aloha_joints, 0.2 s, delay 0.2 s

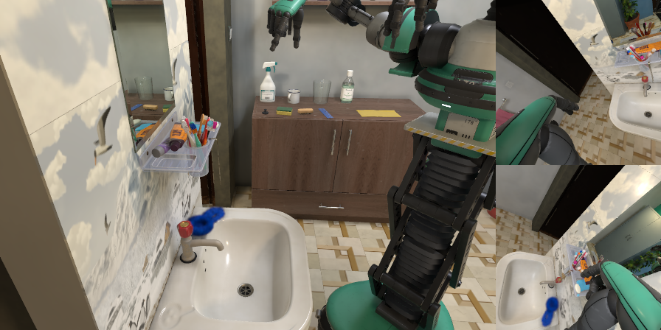R joints 49 112 -21 120 107 -68 11, 365 -386 1361, 7 -6 -100, 98 17 6, 72, tips 15 -12 123, 15 106 124, 6 44 75, -10 40 67, -22 39 60. L joints 131 15 -83 98 95 -98 83, 359 -64 1431, 0 0 -100, -100 0 0, 96, tips 15 12 123, 23 -106 124, 6 -106 125, -10 -40 66, -21 -39 60. Torso joints 429. Camera 1052 258 1503, -57 -66 -48, -76 65 0
[2.291, 0.267, -1.446, 1.705, 1.659, -1.704, 1.448, 1.00, 0.015, 0.012, 0.123, 0.023, -0.106, 0.124, 0.006, -0.106, 0.125, -0.010, -0.040, 0.066, -0.021, -0.039, 0.060, 0.861, 1.955, -0.371, 2.102, 1.863, -1.190, 0.194, 0.75, 0.015, -0.012, 0.123, 0.015, 0.106, 0.124, 0.006, 0.044, 0.075, -0.010, 0.040, 0.067, -0.022, 0.039, 0.060, 0.429]

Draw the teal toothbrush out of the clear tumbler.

[2.291, 0.268, -1.446, 1.704, 1.659, -1.704, 1.447, 1.00, 0.015, 0.012, 0.123, 0.023, -0.106, 0.124, 0.006, -0.106, 0.125, -0.010, -0.040, 0.066, -0.021, -0.039, 0.060, 0.936, 1.630, -0.429, 1.914, 1.679, -1.228, -0.241, 0.75, 0.015, -0.012, 0.123, 0.016, 0.106, 0.124, 0.006, 0.044, 0.074, -0.010, 0.040, 0.067, -0.021, 0.040, 0.061, 0.429]
